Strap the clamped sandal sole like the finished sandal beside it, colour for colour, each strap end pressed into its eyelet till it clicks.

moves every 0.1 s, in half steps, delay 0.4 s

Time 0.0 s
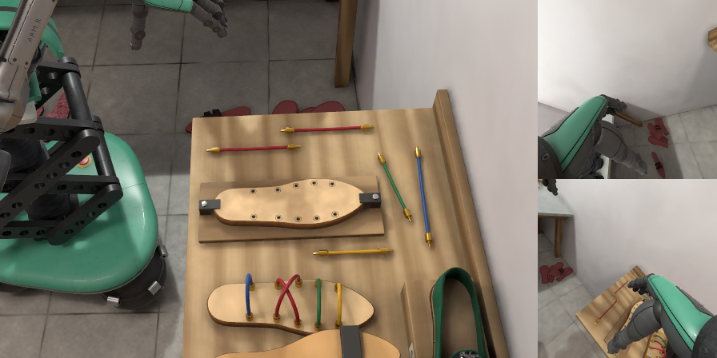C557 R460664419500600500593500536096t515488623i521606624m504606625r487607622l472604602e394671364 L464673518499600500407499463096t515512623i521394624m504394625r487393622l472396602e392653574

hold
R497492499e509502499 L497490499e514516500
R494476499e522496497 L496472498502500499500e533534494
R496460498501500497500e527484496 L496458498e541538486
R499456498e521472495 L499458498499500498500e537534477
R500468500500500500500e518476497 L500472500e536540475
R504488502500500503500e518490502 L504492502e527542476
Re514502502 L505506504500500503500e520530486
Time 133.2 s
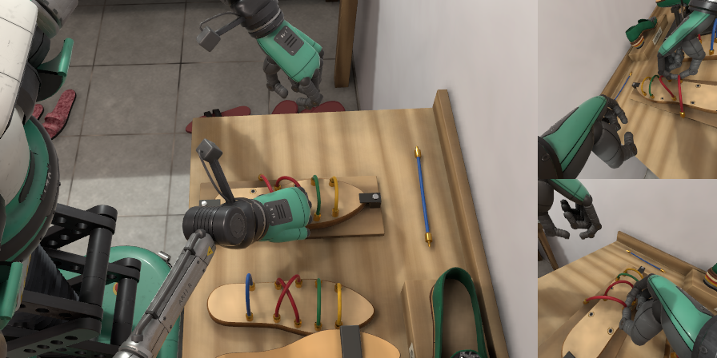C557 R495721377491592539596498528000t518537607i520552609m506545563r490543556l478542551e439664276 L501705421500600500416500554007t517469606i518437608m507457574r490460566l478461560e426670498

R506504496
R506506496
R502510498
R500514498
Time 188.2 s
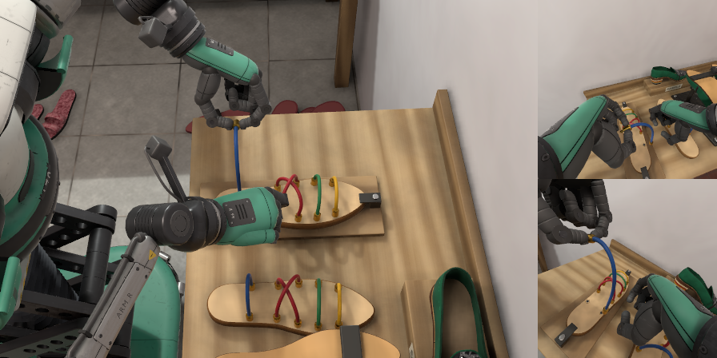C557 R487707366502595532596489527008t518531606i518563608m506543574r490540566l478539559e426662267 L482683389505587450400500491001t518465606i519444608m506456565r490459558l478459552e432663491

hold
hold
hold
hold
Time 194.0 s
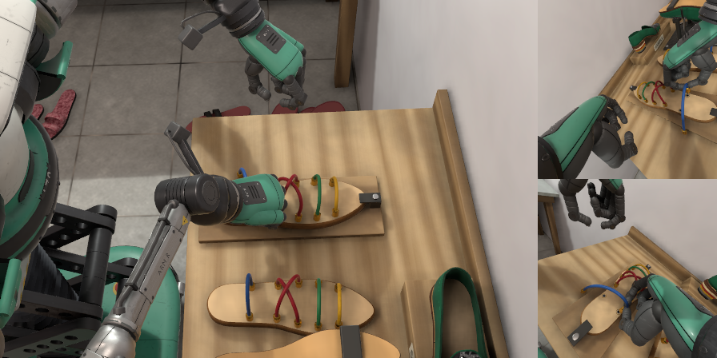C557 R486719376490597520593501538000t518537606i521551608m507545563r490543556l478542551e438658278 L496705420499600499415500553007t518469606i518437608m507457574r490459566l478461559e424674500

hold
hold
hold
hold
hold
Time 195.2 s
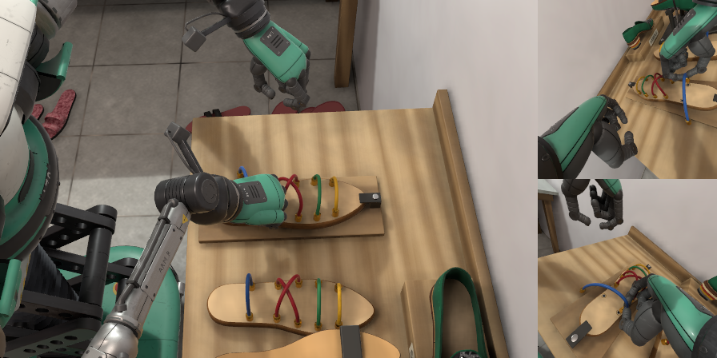C557 R486720377493599514592501538000t518537606i521551608m507545563r490543556l478542551e440657281 L496706421500600500416500554007t518469606i518437608m507457574r490459566l478461559e424674500

R500506500
R500504500
hold
hold
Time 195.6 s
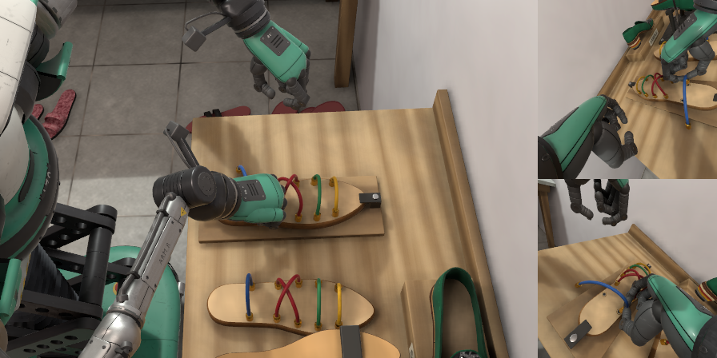C557 R486722377494599512593501538000t518537606i521551608m507545563r490543556l478542551e441657281 L496706421500600500416500554007t518469606i518437608m507457574r490459566l478461559e424674500

hold
hold
hold
hold
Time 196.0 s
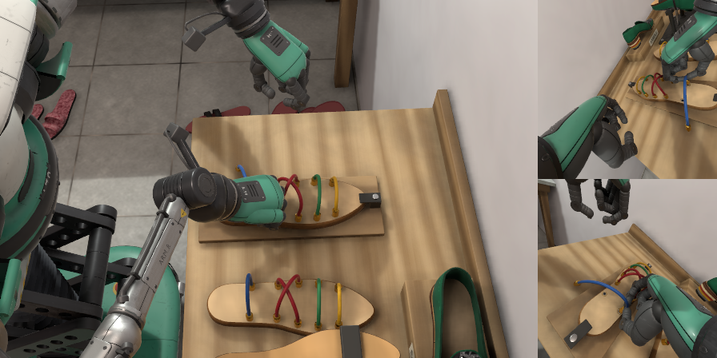C557 R486722377494599512593501538000t518537606i521551608m507545563r490543556l478542551e441657281 L496706421500600499416500554007t518469606i518437608m507457574r490459566l478461559e424674500

R498504502
R496504504
R496508504
R498512502
R500516502e504502504
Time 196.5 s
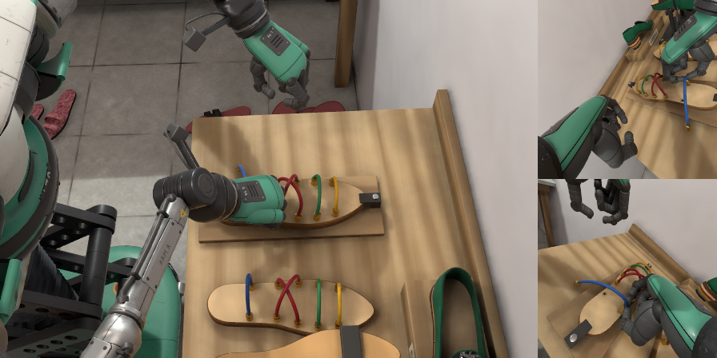C557 R486722377495599512593501538000t518537606i521551608m507545563r490543556l478542551e441657281 L496706421500600499416500554007t518469606i518437608m507457574r490459566l478461559e424674500

R500520500e504500506
R498522500
R498524500500500502500
R498528500
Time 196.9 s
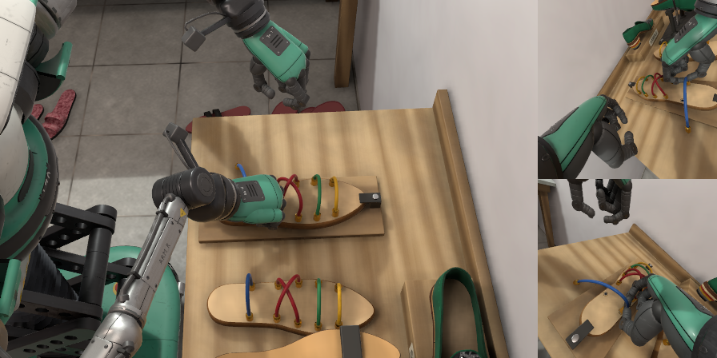C557 R486723377495599512593500538000t518537605i521551607m507545563r490543556l478542551e441658282 L496706421500600500416500554007t518469606i518437608m507457574r490459566l478461559e424674500

R500524500i500493497
R498524500
R498524500
hold
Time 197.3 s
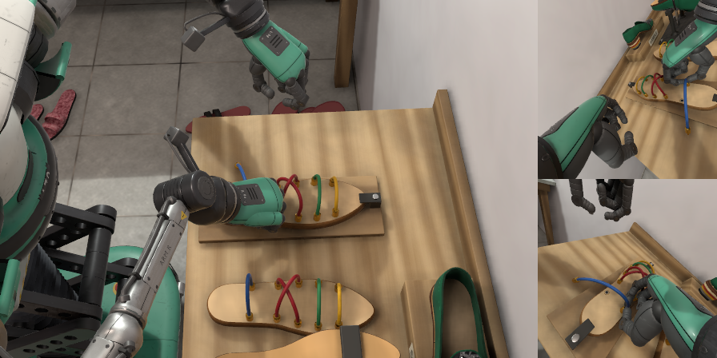C557 R486725377495599513593500538000t518537604i521551606m507545563r490543556l478542551e441658282 L496705421500600500416500554007t518469606i518437608m507457574r490459566l478461559e424674500

Ri497494499
hold
hold
Rt501505500i501495499
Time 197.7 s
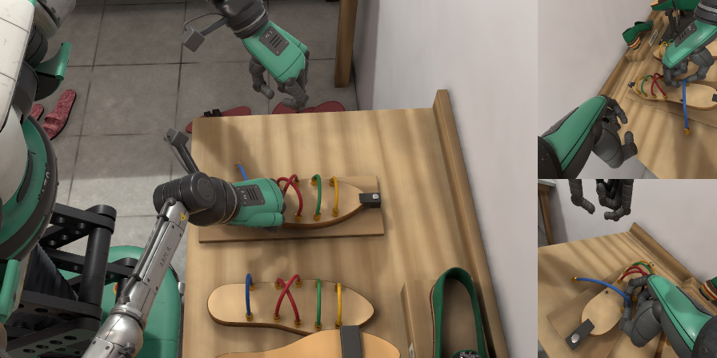C557 R486725377495599513593500538000t518536604i523550605m507545563r490543556l478542551e441658282 L495705421500600500416500554007t518469606i518437608m507457574r490459566l478461559e424674500

Rt501504501i501496500m500499502r500500502l501499501
R500518498m500499503
R500508500t500500502i499502501m500499505r500500503l501499504
R500502500t500496502i498508502m500500506r500497505l501498504
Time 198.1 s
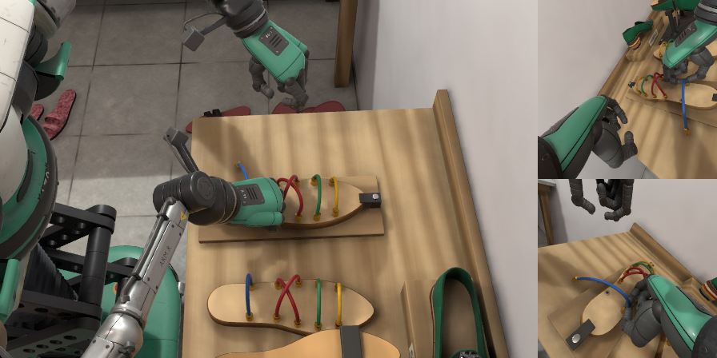C557 R486725377495599513593500538000t517536604i520551606m507545563r490543556l478542551e441658282 L495705421500600499416500554007t518469606i518437608m507457574r490459566l478461559e424674500

R500498500t500494503i498511502m499500506r500499505l500498506
R500496498i498510502m499501505r500499503l500500503
R500494500t500496502m499500504r500500502l500500503
R500494498t500499500i499503500m500500505r500500502
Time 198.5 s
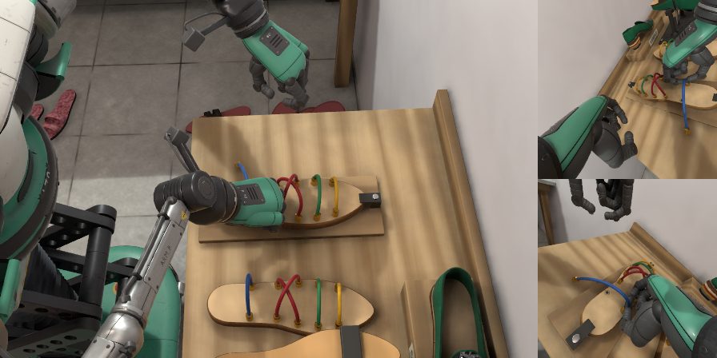C557 R486725377494599512593501538000t517536604i519554606m507544568r490542560l479540554e441658282 L496706421500600499416500554007t518469606i518437608m507457574r490459566l478461559e424674500

R502492494m500500505r500500502
R506486488m500500504r500500502l500500501 L498502498502496500500
R510480480t500501500 L492506494506490498500
R512476474i500500499 L480514488510480496500
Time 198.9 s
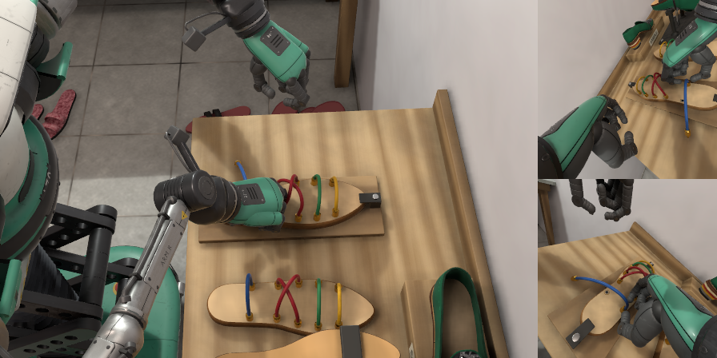C557 R486724377494599512593501538008t517530607i518564608m506543573r490541564l479539559e441658282 L496705421500600499416500554007t518469606i518437608m507457574r490459566l478461559e424674500

R512476468498498500500m500500499 L468522482514468494500
R514474462496492498500i500499500m500500498e474494478 L460528476518456492500
R520470454494486496500e470500472 L456530474520450490500
R524464444492482496500m500500498e466506466 L456530472520448490500
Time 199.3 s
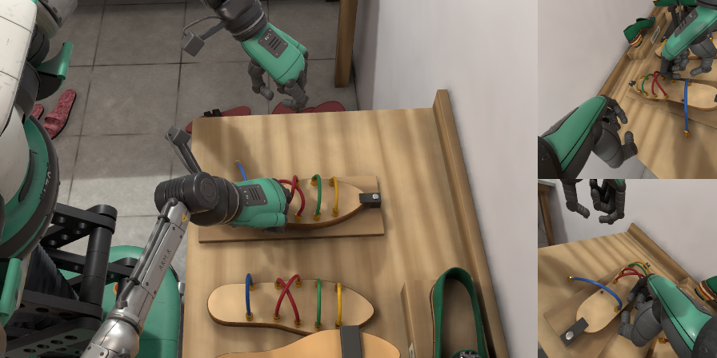C557 R488721374494599512593501538008t517531607i518564608m506543577r490541566l478539559e439658279 L494707420501600503413499549007t518469606i518437608m507457574r490459566l478461559e425674499

R528460436492478494500i500499500e466510468 L456530472520448492500
R528458432490478494500 L456530472522450492500
R526462436490480494500 L456534474522450492500e575474411
R522468446492482496500 L464536476518456492500e561466412
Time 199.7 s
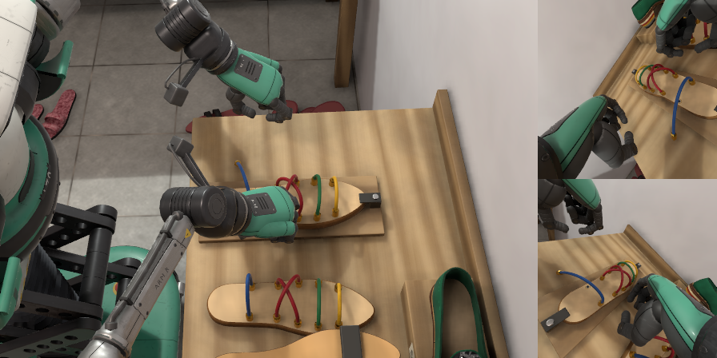C557 R492714363496600507588500547007t517531607i518564608m506543574r490541566l478539560e433658273 L485713415504598518401502514007t518469606i518437608m507457574r490459566l478461559e433671494

R518478462494486498500 L476536480514468494500e543464424
R510484480496492498500 L488530484508482498500e524468446
R502496492 L494528492504492500500e514484468
L498518496e506492484
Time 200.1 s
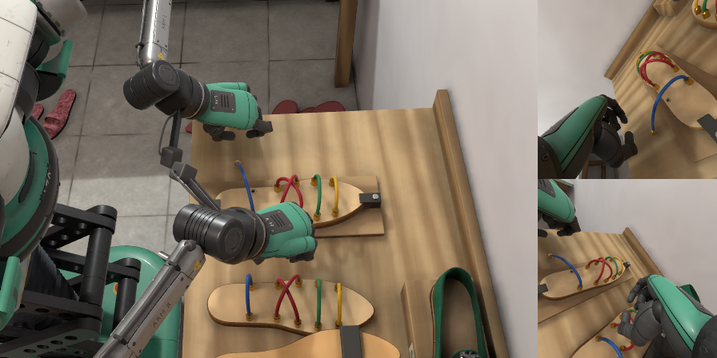C557 R498706350499600501581500558007t517531607i518563608m506543574r490541566l478539560e427660268 L477720411502595532402508482007t518469606i518437608m507457574r490459566l478461559e446665477

hold
hold
L500500500
hold
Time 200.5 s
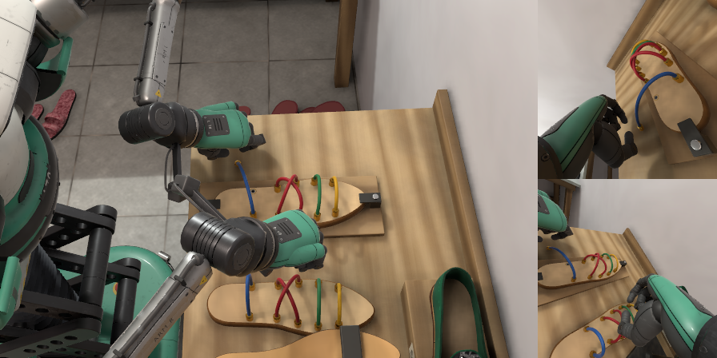C557 R499705348500600500580500560007t517531607i518563608m506543574r490541566l478539560e426660268 L476724409501594535403509477007t518469606i518437608m507457574r490459566l478461559e450661469

hold
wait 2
L500502498e500496492
L502508496e500488492
L504514492e504490482
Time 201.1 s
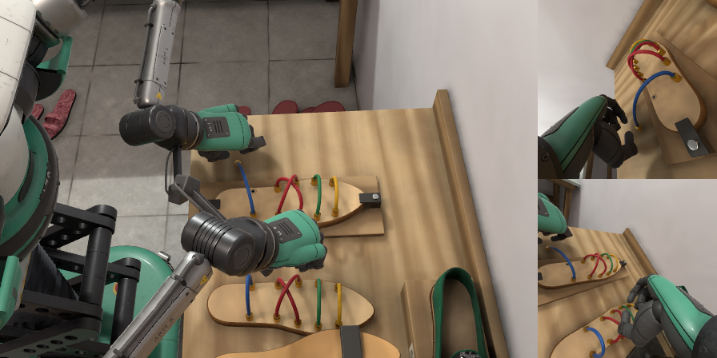C557 R499705348500600500580500560007t517531607i518563608m506543574r490541566l478539560e426660268 L476724409501594535403509477007t518469606i518437608m507457574r490459566l478461559e450661469

L506518488e506492482
L506514488e506494482
L502514494
hold
L500502500
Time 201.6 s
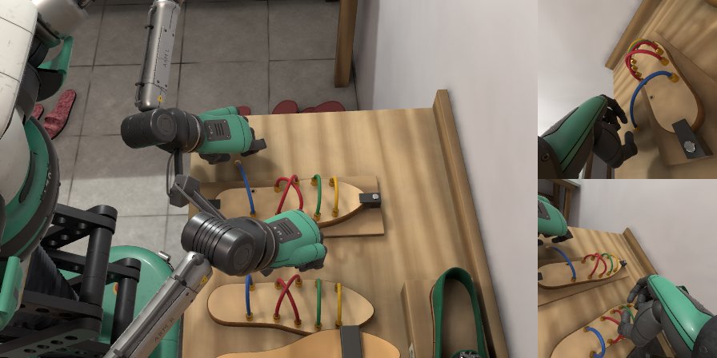C557 R499705348500600500580500560007t517531607i518563608m506543574r490541566l478539560e426660268 L477726408501594535403509477007t518469606i518437608m507457574r490459566l478461559e450659467

hold
hold
hold
Lt500495500i501505500
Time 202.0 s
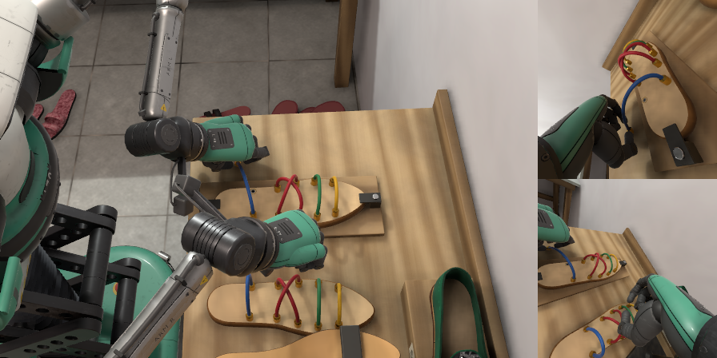C557 R499705348500600500580500560007t517531607i518563608m506543574r490541566l478539560e426660268 L478728407501594535403509477007t518469606i518437608m507457574r490459566l478461559e451659465

hold
Li500505500
Li500505500
Li500505500
Lt500499500i501505500
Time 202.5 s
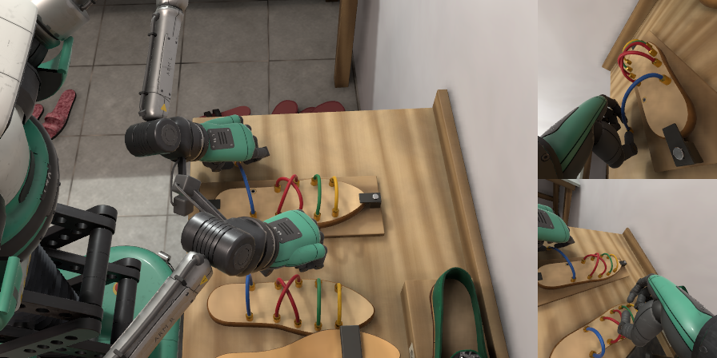C557 R499705348500600500580500560007t517531607i518563608m506543574r490541566l478539560e426660268 L478728407501594535403509477004t518466606i518439608m507457574r490459566l478461559e451659465

Lt500498500i501505500
Lt500497500i501505499
Lt500495499i501506498
Lt500499499i500502499
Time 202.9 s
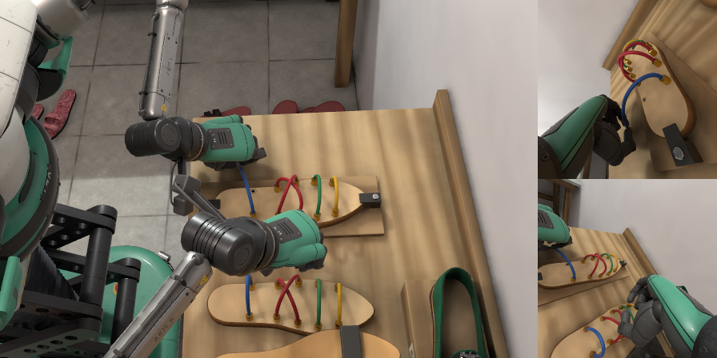C557 R499705348500600500580500560007t517531607i518563608m506543574r490541566l478539560e426660268 L478728407501594535403509477000t518464606i519445608m507457574r490459566l478461559e451659465

Lt500496498i501505497m500500499r500500499
Lt500495497i501506496m500500497r500500497l501500498
Lt500494497
Lm500500497r500500497l501500497
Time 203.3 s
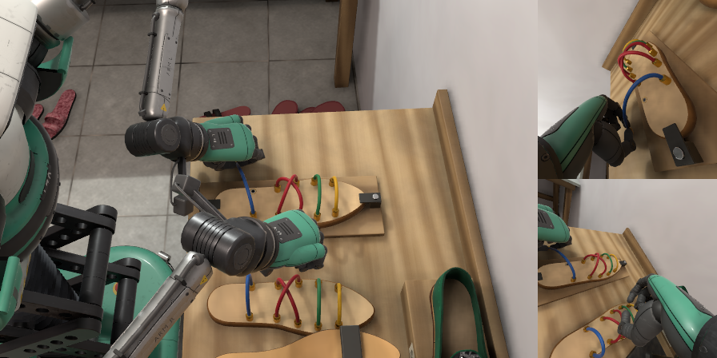C557 R499705348500600500580500560007t517531607i518563608m506543574r490541566l478539560e426660268 L478728407501594535403509477000t518464607i519447609m507456574r490459566l478461559e451659465

Lm500500497r500500497
Lm500500497l500499498
Lt500494497i501506496m500500497r500499498l500499498
L500498498t500493497i501507496m500500497r500499498l500499498
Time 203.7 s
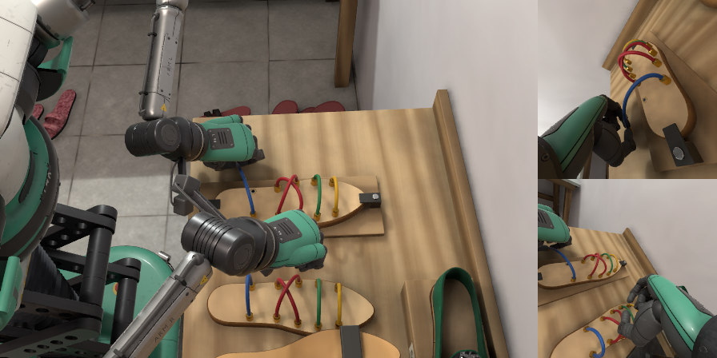C557 R499705348500600500580500560007t517531607i518563608m506543574r490541566l478539560e426660268 L478728407501594535403509477000t518464607i519447609m507456571r490460563l479461558e451659465

L500490498498502502500t500493496i501508495r500499498l500499498
L500480498494506502500t500492496m500499498r500499497l500499498
L502466498488512500500m500499498l500499498
L502458496484518500500m500499498r500499498l500499498
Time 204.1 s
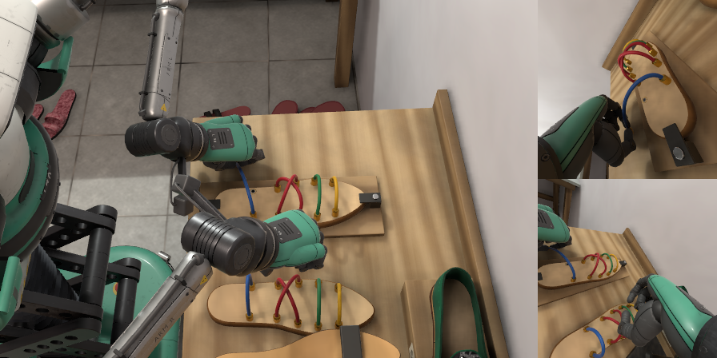C557 R499705348500600500580500560007t517531607i518563608m506543574r490541566l478539560e426660268 L478728406501594535403509477000t518463607i519447609m507456567r490459560l479460554e451659465

L506458490480522502500r499499498
L508470482478526502500m500500499
L512484476476526502500m500500499
L516492470474528502500e478514538
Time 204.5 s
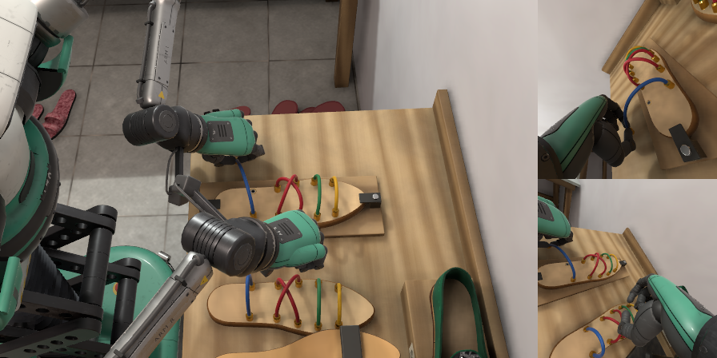C557 R499705348500600500580500560007t517531607i518563608m506543574r490541566l478539560e426660268 L478722405503596526401507486000t518463607i519447608m507455564r490458557l478458552e448658471

L516496468474528504500
L516496468474528502500
L516500470476526502500
L516502472478522500500
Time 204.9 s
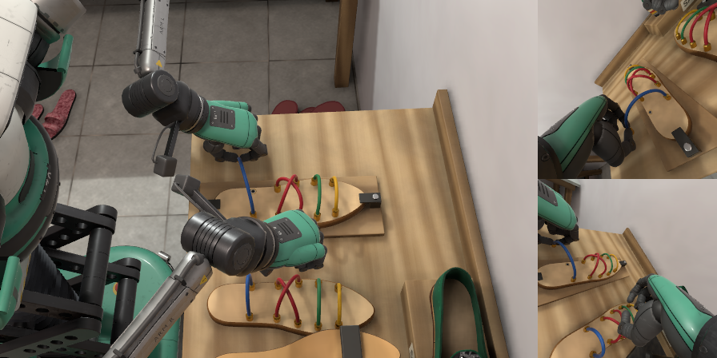C557 R499705348500600500580500560007t517531607i518563608m506543574r490541566l478539560e426660268 L481719399504599509400504504000t518463607i519447608m507455563r489457556l478458551e443660480

L512504478484514500500
L508504484490508500500
hold
hold
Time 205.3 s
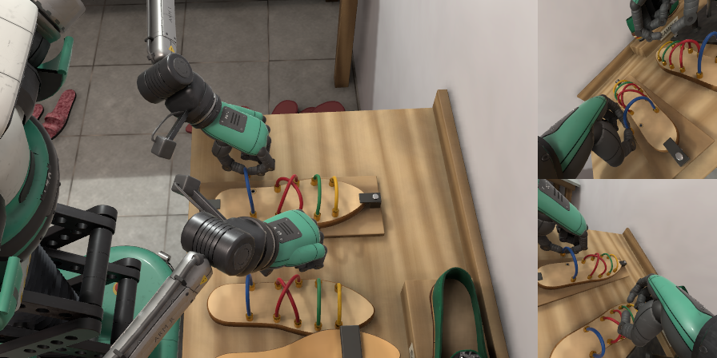C557 R499705348500600500580500560007t517531607i518563608m506543574r490541566l478539560e426660268 L484719394504600495402505519000t518463607i519447608m507455563r489457556l478458551e440665485

hold
L500500500
hold
hold
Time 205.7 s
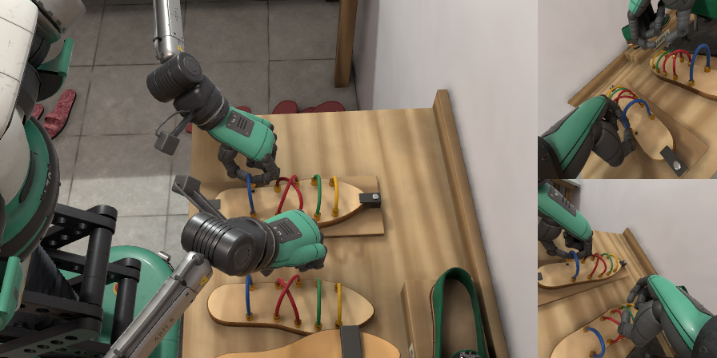C557 R499705348500600500580500560007t517531607i518563608m506543574r490541566l478539560e426660268 L485719391503599490403505522000t518463607i519447608m507455563r489457556l478458551e440666485

hold
L500502498492500504500
L502504496484500508500
L502504498486500508500
L500504500
L498504500
L500506500
L500506500
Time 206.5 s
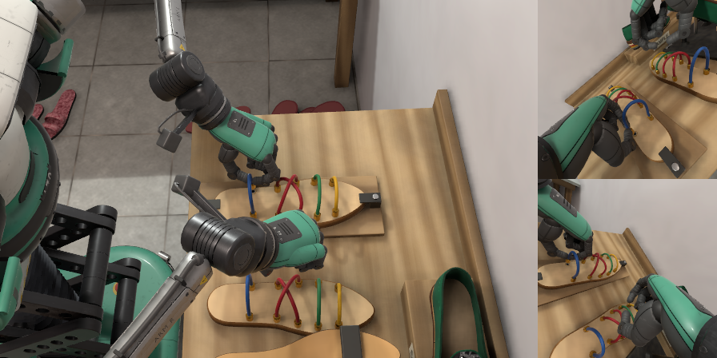C557 R499705348500600500580500560007t517531607i518563608m506543574r490541566l478539560e427660268 L485720391500599484402504522000t518463607i519447608m507455563r489457556l478458551e439668487

L500506500
hold
hold
hold
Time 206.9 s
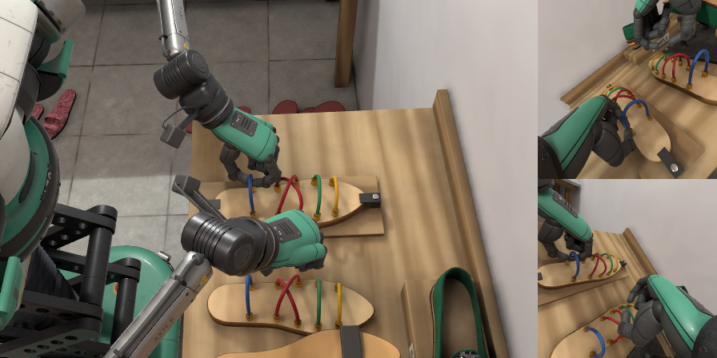C557 R499705348500600500580500560007t517531607i518563608m506543574r490541566l478539560e427660268 L485721391499598483402503522000t518463606i519447608m507455563r489457556l478458551e439669487

hold
hold
hold
hold
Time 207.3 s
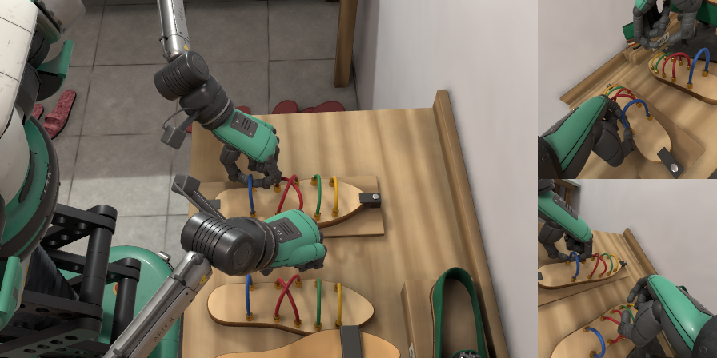C557 R498705348500600500580500560007t517531607i518563608m506543574r490541566l478539560e427660268 L485721391499598482402503522000t518463606i519447608m507455563r489457556l478458551e439669487

L500504502
L500504504
L500508504
L500512502
L500516500
L500520500
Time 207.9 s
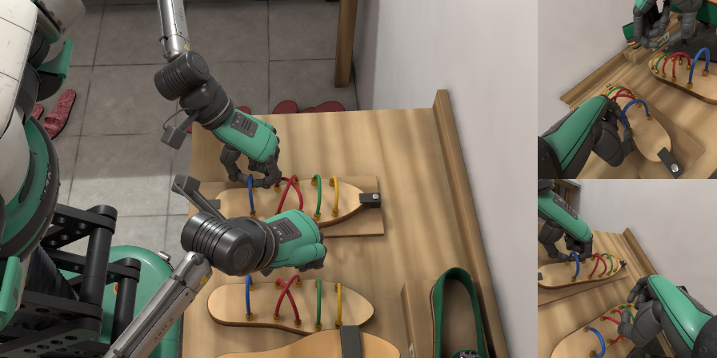C557 R498705348500600500580500560007t517531607i518563608m506543574r490541566l478539560e427660268 L485722391499598482402503522000t518463606i519447608m507455563r489457556l478458551e439669488

L500522500
L498524502
L498528500
L500526500e502500498
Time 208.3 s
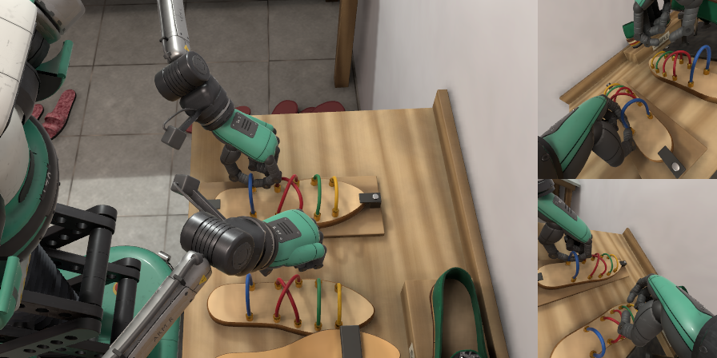C557 R498705348500600500580500560007t517531607i518563608m506543574r490541566l478539560e427660268 L486723391500598482402504522000t518463605i519447607m507455563r489457556l478458551e439670488

Le502504500
Lt500495500i501506499
Lt500496501i501505500m500500502r500500501l501501501
Lm500501503r500501502l501501502
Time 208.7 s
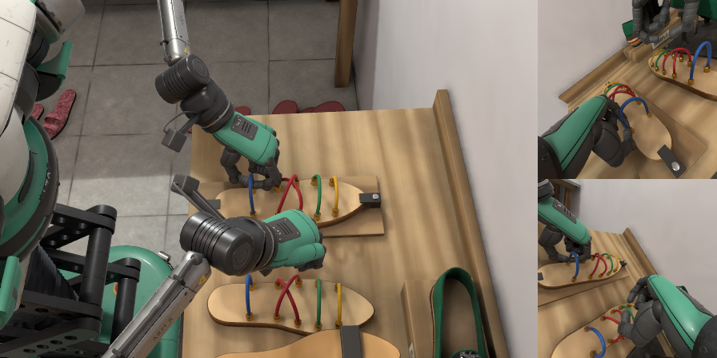C557 R498705348500600500580500560007t517531607i518563608m506543574r490541566l478539560e427660268 L485724391500598482402504522000t519463604i519447606m507455563r489457556l478458551e439670488

Lm500501503r500501503
L498518500t499497501i500504500m500501502
L498508500t499500502i499499501m500500504r500501504l501502502
L500502500t499504502i498492501m500500506r500501505l500501503
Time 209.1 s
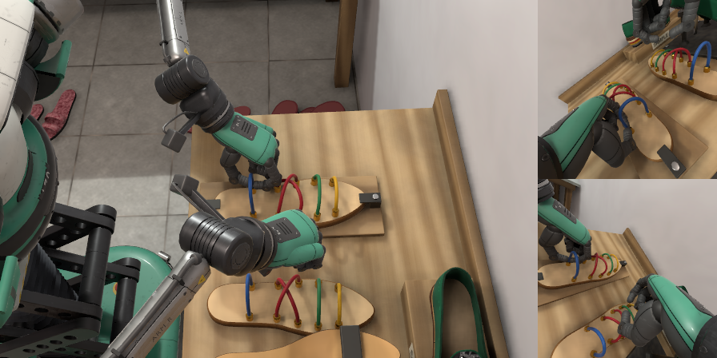C557 R498705348500600500580500560007t517531607i518563608m506543574r490541566l478539560e427660268 L485724391500598482402504522000t519463604i520447606m507455565r490458557l478459552e439670488

L500498502t499506503i498490502m499500506r500500504l500500504
L500496502t499507503i498491501m499500505r500499503l500500503
Lt499504501i499494501m500500502r500500502
L500494502t500501500i500496500m500500501l500500501
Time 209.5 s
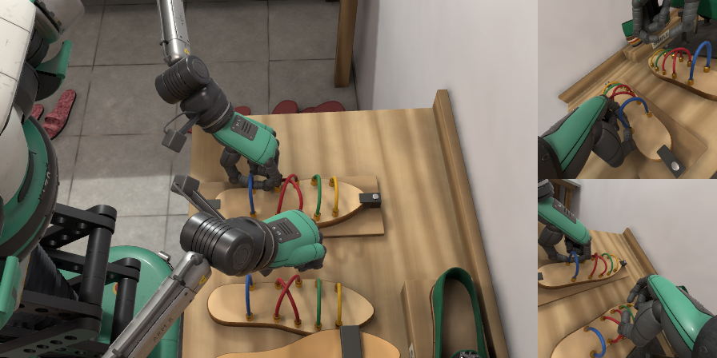C557 R499705348500600500580500560007t517531607i518563608m506543574r490541566l478539560e427660268 L485724391499598483402503522000t518464605i519443607m507456571r490459563l478460556e439670488

L502492506r500501501l500500501
L504486514r500501501
L506482522i499499500
L508476528500502500500
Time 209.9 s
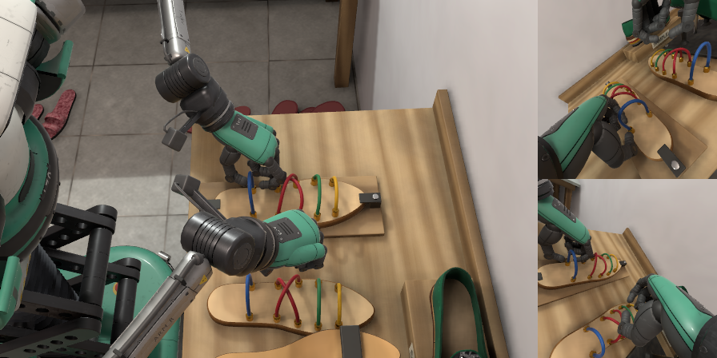C557 R498705348500600500580500560007t517531607i518563608m506543574r490541566l478539560e426660268 L485724391499598483402503522008t517469607i518436608m506456574r490459565l478460558e439670488

L512476532502506500500i499500500l501501501
L520474538506512498500i500502500e474492520
L528470548510518498500e472490520
L536466558512524496500
